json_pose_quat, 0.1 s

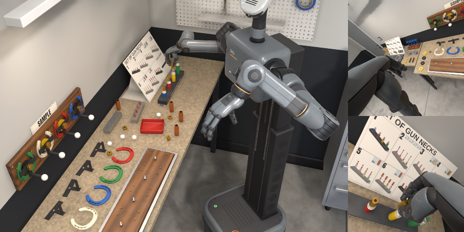R 162 -663 1037, 0 0 -100, 55 -84 0, 10, tips 17 32 123, 25 59 124, 6 58 125, -14 43 56. L 472 380 1430, 0 0 -100, -100 0 0, 96, tips 17 13 122, 29 -106 123, 6 -107 125, -18 -107 121. Base. Camera 1051 1259 2318, -33 -71 -63, -90 44 -3
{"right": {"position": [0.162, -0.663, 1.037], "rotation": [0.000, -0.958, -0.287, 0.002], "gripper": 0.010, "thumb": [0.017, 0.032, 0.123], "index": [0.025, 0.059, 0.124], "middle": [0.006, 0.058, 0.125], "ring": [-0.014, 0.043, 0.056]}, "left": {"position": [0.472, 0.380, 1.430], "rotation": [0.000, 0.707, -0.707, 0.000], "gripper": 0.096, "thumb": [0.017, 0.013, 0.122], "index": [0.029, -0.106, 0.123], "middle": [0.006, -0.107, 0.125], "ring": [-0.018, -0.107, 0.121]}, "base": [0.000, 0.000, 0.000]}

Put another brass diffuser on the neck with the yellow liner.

{"right": {"position": [0.147, -0.685, 1.031], "rotation": [-0.004, -0.970, -0.245, 0.006], "gripper": 0.000, "thumb": [0.018, 0.043, 0.120], "index": [0.025, 0.054, 0.123], "middle": [0.006, 0.051, 0.121], "ring": [-0.013, 0.043, 0.056]}, "left": {"position": [0.472, 0.381, 1.430]}}
